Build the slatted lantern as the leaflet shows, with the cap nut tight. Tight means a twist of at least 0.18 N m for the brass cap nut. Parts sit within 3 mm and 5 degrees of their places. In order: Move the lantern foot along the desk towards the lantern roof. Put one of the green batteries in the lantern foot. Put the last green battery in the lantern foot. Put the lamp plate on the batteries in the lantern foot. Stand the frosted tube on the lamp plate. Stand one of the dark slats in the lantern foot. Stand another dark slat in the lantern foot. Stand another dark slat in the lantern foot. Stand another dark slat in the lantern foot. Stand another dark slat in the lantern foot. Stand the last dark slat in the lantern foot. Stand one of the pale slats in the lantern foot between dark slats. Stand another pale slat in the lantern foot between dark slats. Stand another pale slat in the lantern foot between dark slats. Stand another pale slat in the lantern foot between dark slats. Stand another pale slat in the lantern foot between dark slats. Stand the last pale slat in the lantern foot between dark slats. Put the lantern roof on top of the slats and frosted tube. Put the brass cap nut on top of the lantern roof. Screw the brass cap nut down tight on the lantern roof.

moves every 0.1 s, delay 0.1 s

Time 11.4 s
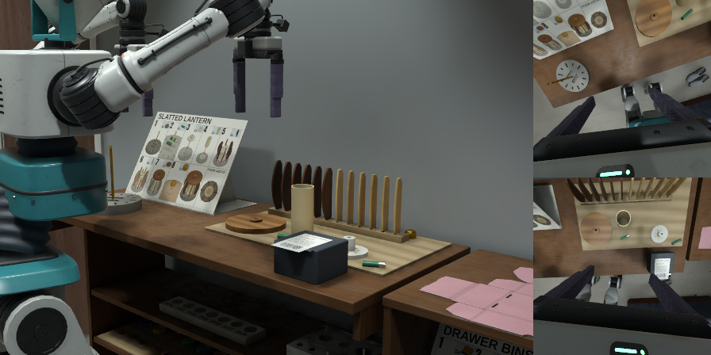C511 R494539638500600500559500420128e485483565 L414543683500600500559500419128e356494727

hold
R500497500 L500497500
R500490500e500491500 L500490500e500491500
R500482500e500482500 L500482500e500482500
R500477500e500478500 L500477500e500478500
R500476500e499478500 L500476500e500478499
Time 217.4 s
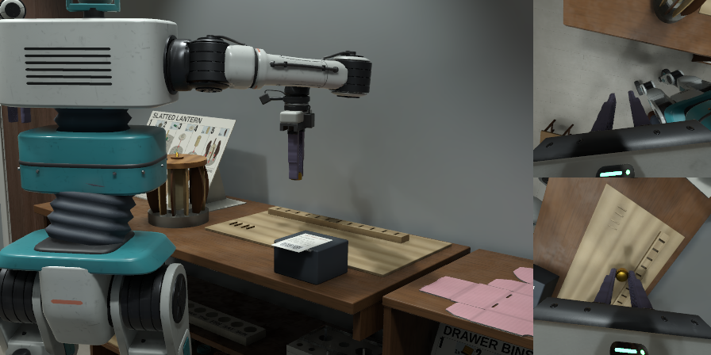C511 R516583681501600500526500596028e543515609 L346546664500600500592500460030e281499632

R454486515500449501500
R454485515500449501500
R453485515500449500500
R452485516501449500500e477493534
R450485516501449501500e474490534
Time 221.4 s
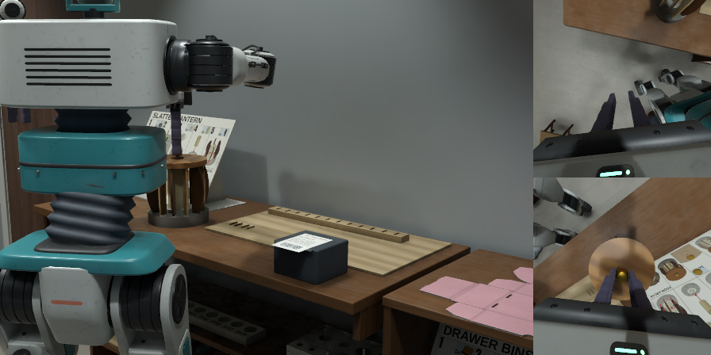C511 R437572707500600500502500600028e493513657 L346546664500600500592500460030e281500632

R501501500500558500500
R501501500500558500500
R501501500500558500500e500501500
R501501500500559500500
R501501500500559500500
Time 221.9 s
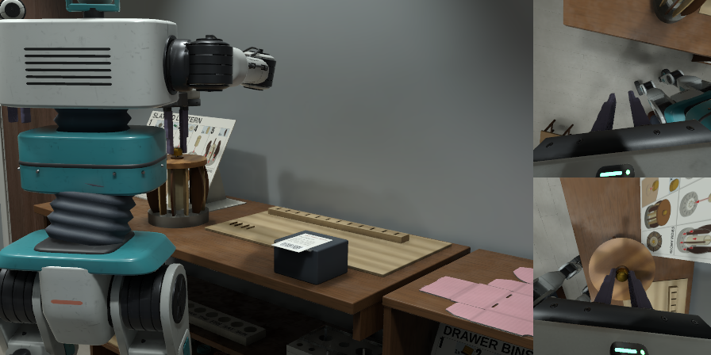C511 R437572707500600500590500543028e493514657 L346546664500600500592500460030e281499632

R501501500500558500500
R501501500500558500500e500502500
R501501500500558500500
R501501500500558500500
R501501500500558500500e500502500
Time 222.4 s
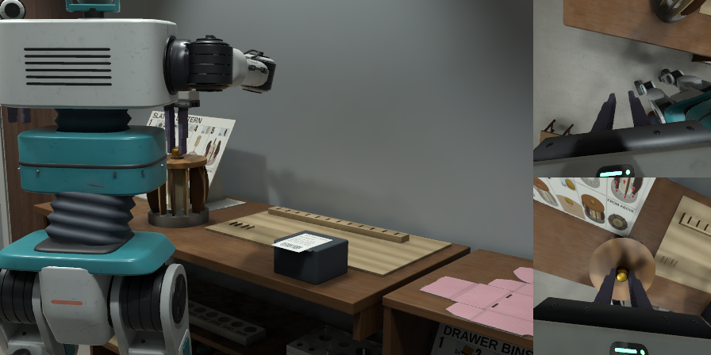C511 R437572707500600500579500439028e493516657 L346546664500600500592500460030e281499632

R501501500500558500500
R501501499500558500500
R501501499500559500500
R501501499500555500500e500502500
R501501500500533500500
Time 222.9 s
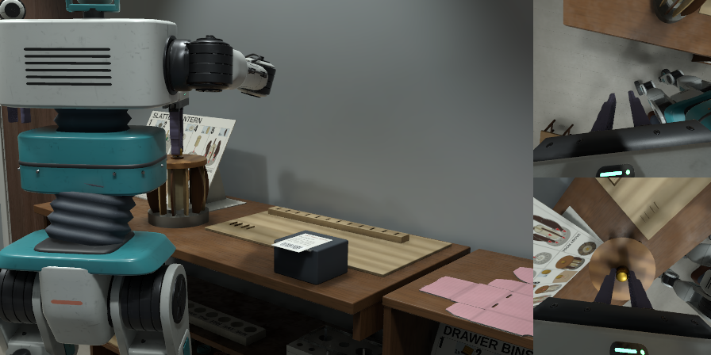C511 R437572707500600500481500402028e492518657 L346546664500600500592500460030e281499632

R501501500500511500500
hold
hold
R501501500500500500510
R501501500500500500508
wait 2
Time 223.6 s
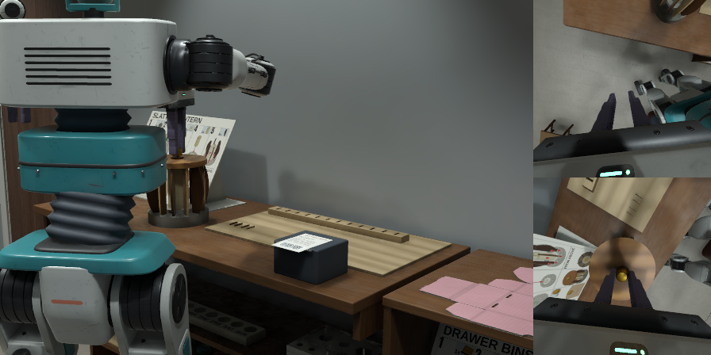C511 R437572707500600500461500408028e492518657 L346546664500600500592500460030e281499632

R500500500500495500500
R499499500500475500500
R499499500500453500500
R500500500500444500500
R500500500500442500500
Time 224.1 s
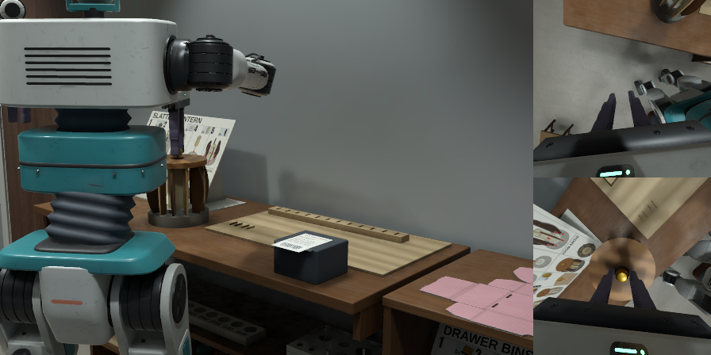C511 R438573707500600500498500400036e492518657 L346546664500600500592500460030e281499632

R500500500500442500500e502494500
R500500500500442500500
R500499500500442500500
R500499500500442500500
R500500500500442500500e501496500
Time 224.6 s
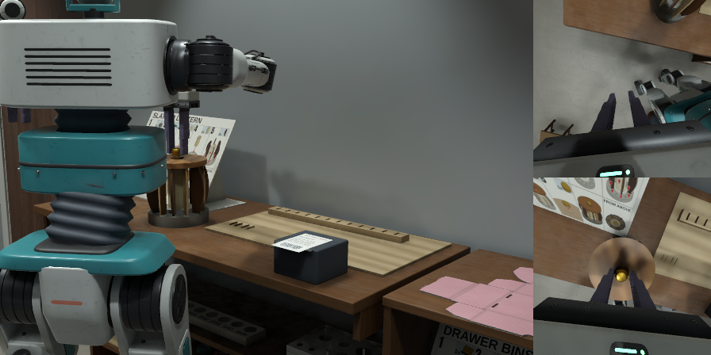C511 R438573707500600500588500453036e493516657 L346546664500600500592500460030e281500632

R500500500500442500500
R500500500500442500500
R499500500500442500500
R499500500500442500500e499495501
R500500500500442500500
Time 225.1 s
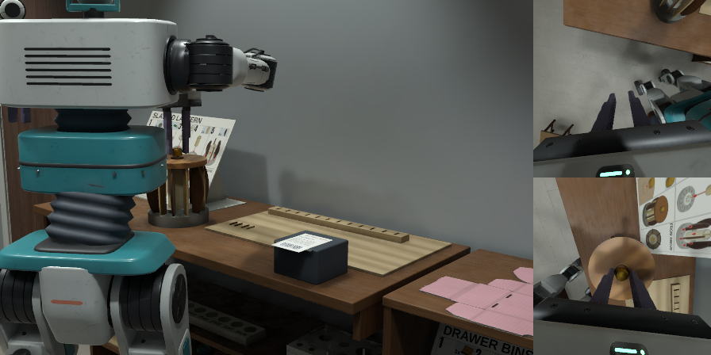C511 R438572707500600500581500558036e493515657 L346546664500600500592500460030e281499632

R500500500500442500500
R500500500500442500500
R500500500500442500500e500497500
R500500500500442500500
R500500500501442500500
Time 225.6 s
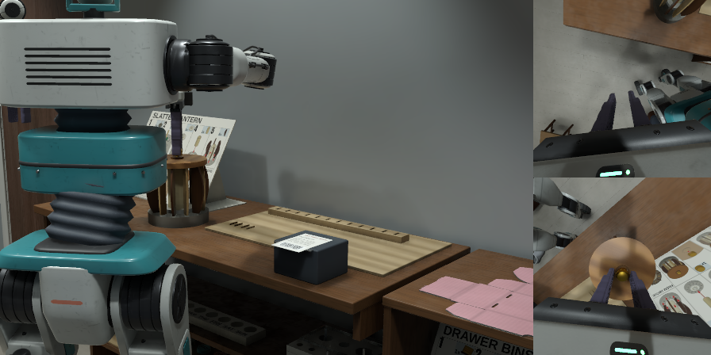C511 R437573707500600499484501599036e493513657 L346546664500600500592500460030e281499632

R500500500500442500500e500498500
R500500500500442500500
R500500500500442500500
R500500500500442500500e501495500
R500500500500442501500
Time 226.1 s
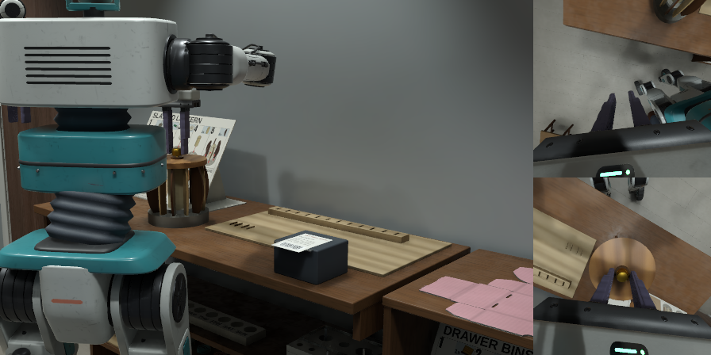C511 R438573707500600500405500530036e493512657 L346546664500600500592500460030e281499632

R500499501500442501500
R500499500500446500463
R500500500500466500500
hold
R500500500500499500500
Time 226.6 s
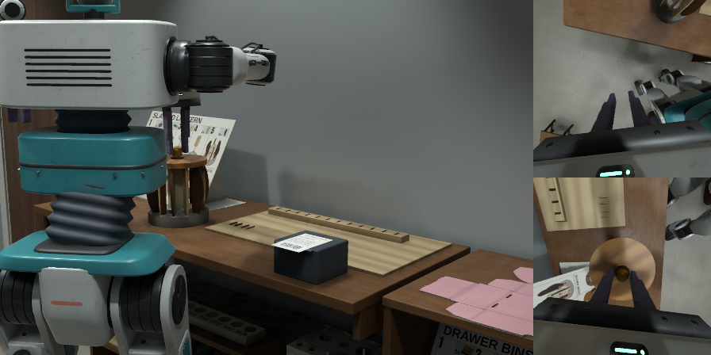C511 R438572707500600500420500440036e493511657 L346546664500600500592500460030e281500633

hold
hold
R500500500500504500500
R500500500500525500500
R500500500500547500500e499498501
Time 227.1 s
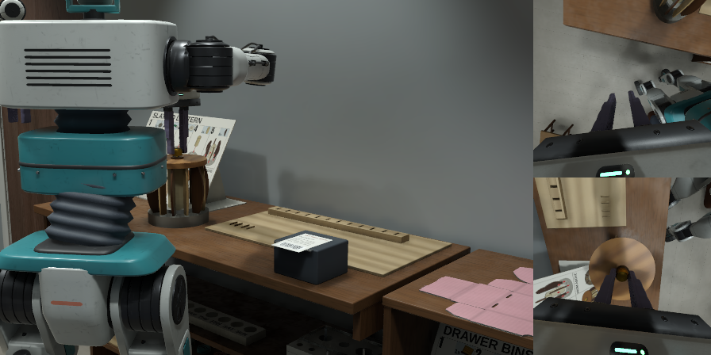C511 R437572707500600500420500441028e493511657 L346546664500600500592500460030e281500633

R500500500500556500500
R501500500500558500500
R501500500500558499500
R501500500500558499500e498500501
R501500500500558500500
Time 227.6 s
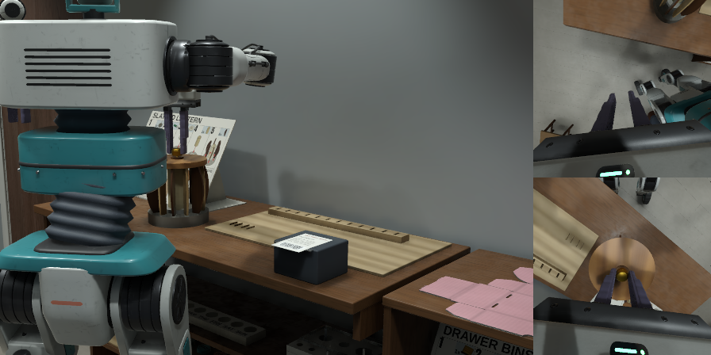C511 R437572707500600500407500536028e493512657 L346546664500600500592500460030e281500632

R501500500500558499500
R501500500500558499500e499501500
R501500500500558500500
R501500500500558500500
R501500500500558500500e500501500
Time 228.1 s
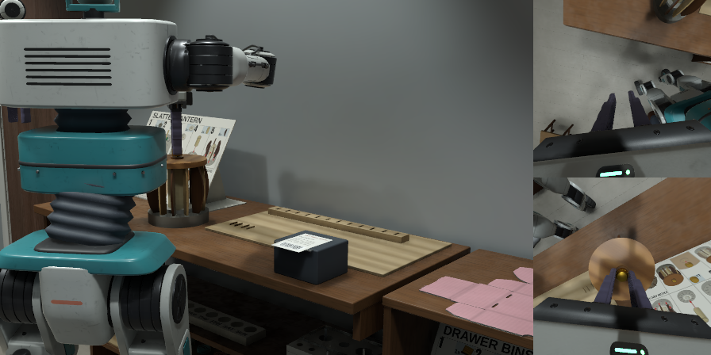C511 R437572707500600500491500600028e493513657 L346546664500600500592500460030e281499632

R501500499499558500500
R501500499499559500500
R501500499500559500500e499501501
R501500499499558500500
R501500499499558500500
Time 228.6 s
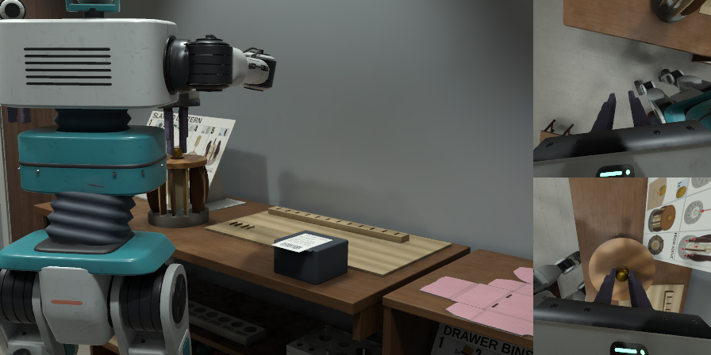C511 R437572707500600501585500552028e493514657 L346546664500600500592500460030e281500632

R501500499500558500500e500501500
R501500499500558500500
R501500499499558500500
R501500499499558500500
R500500499500558500500e500502500
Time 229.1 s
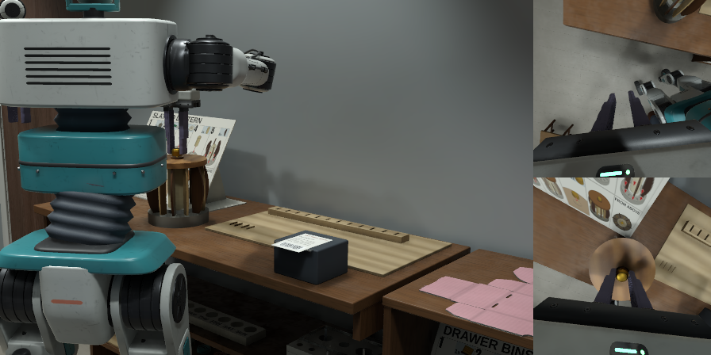C511 R437573707500600500585500447028e493516657 L346546664500600500592500460030e281499632

R500500499500558500500
R500500499500558500500
R500500499500558500500
R500500499500554500500e499503500
R500500500500534500500
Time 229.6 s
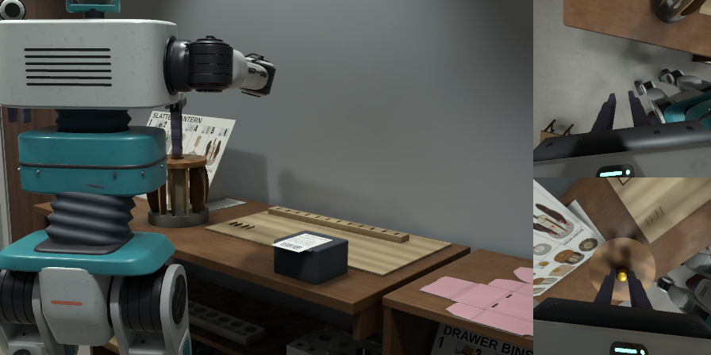C511 R438573707500600500491500400028e492518657 L346546664500600500592500460030e281500632

hold
hold
R500500500500500500500
hold
R500500500500500500510
R500500500500500500508
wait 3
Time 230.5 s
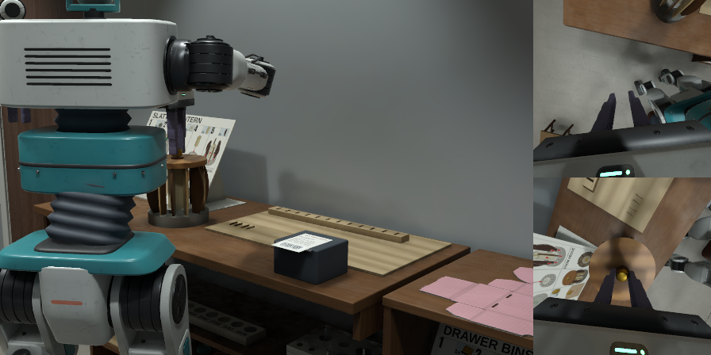C511 R438573707500600500462500408028e492518657 L346546664500600500592500460030e281500632

hold
R500500500500496500500
R500500500500476500500
R500500500500454500500
R500500500500444500500e502494500
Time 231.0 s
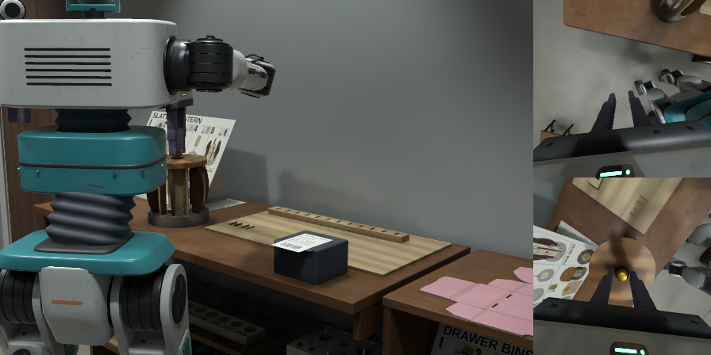C511 R438573707500600500477500403036e492518657 L346546664500600500592500460030e281500632

R500500500500442500500
R500500500500441500500
R500500500500442500500
R500500500500442500500e501496500
R500500500500442500500
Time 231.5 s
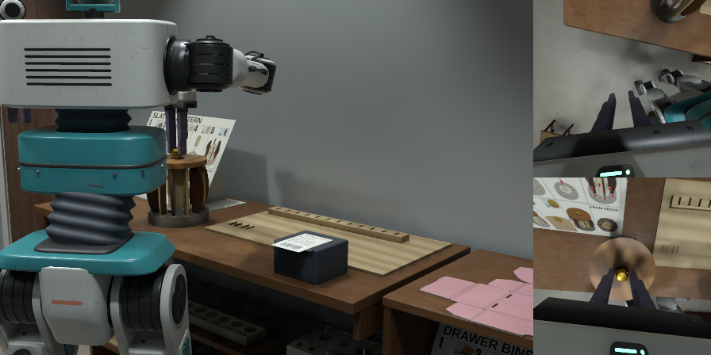C511 R438573707500600500576500435036e493516657 L346546664500600500592500460030e281500632

R500500500500442500500
R500500500500442500500e500494501
R500500500500442500500
R500500500500442500500
R500500500500442500500
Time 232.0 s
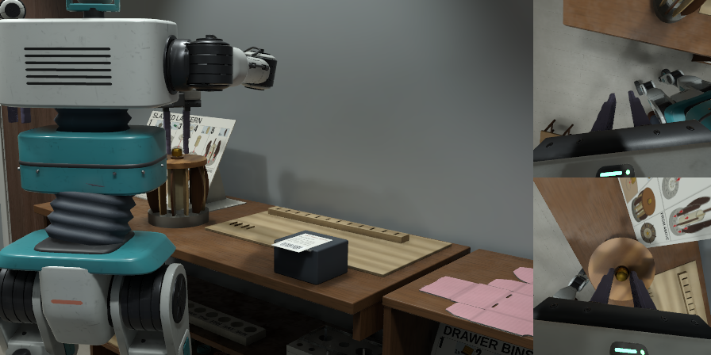C511 R438573707500600500592500539036e493514657 L346546664500600500592500460030e281499632

R500500500500442500500
R500500500500442500500e499496501
R500500500500442500500
R500499500501442500500
R500500499501442500500
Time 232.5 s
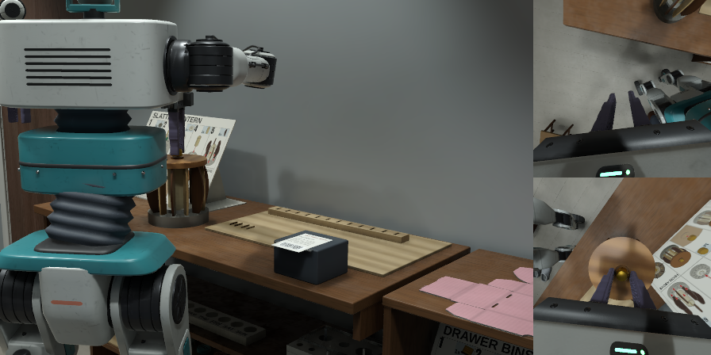C511 R438573707500600500507501600036e493513657 L346546664500600500592500460030e281500632

R500501500500442500500e500497500
R500500500500442500500
R500500500500442500500
R500500500500442500500
R500500500500442500500e500497500
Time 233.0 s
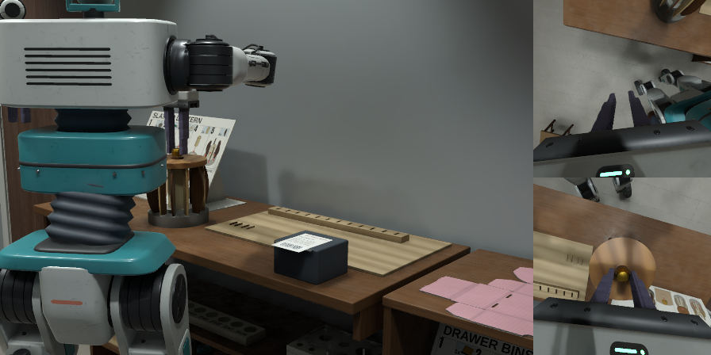C511 R438573707500600500414500551036e493512657 L346546664500600500592500460030e281499632

R500500500500442500500
R500500500501442500500
R500500500500446500463
R500500501500466500500e499496501
hold
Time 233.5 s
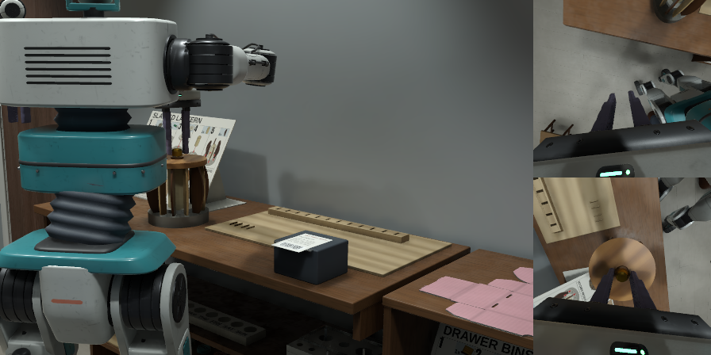C511 R438573707501600500415500447036e493512657 L346546664500600500592500460030e281499632

hold
hold
hold
R501500500500504500500
R501500500500524500500
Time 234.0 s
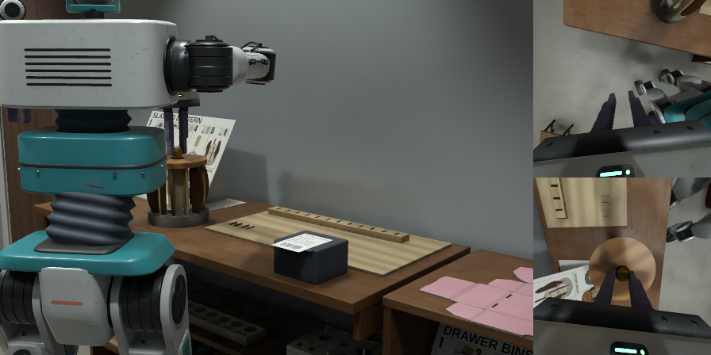C511 R437573707500600500421500439028e493511657 L346546664500600500592500460030e281500632

R501500500500547500500
R501500500500557500500
R501500500500558500500e500501500
R501500500500558500500
R501500500500558500500
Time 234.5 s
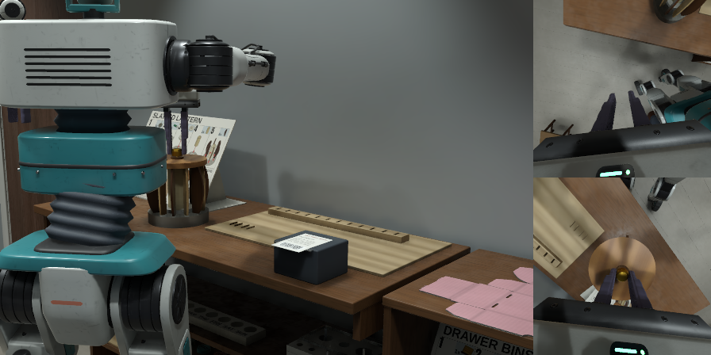C511 R437573707500600500401500515028e493512657 L346546664500600500592500460030e281499632

R501500500500558500500e502500499
R501500500500558500500
R501500500500558500500
R501500500500558500500
R501500500500558500500e499500501
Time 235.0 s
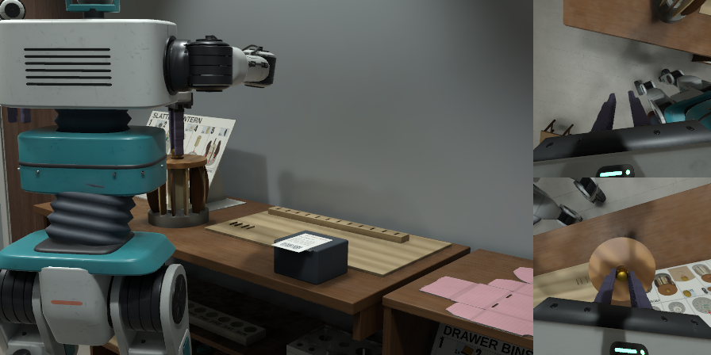C511 R437573707500600500469500595028e493513657 L346546664500600500592500460030e281500632

R501500500500558499500
R501500500500558499500
R501500499500559499500
R501500499500559499500e500499500
R501500500500558500500
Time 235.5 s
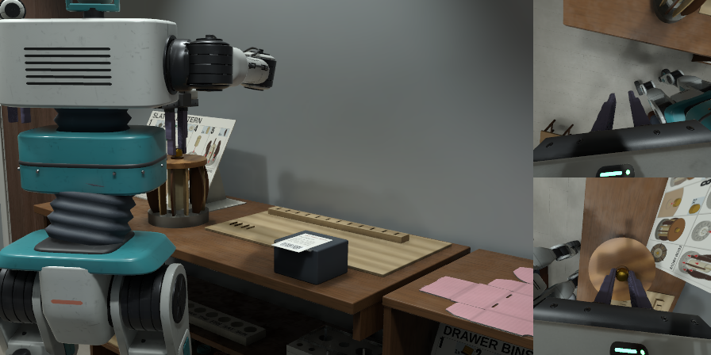C511 R437573707500600500571500570028e493514657 L346546664500600500592500460030e281499632

R501500500500558500500
R501500500500558499500
R501500499500558499500
R501500499500558500500e499501501
R501500499500558500500
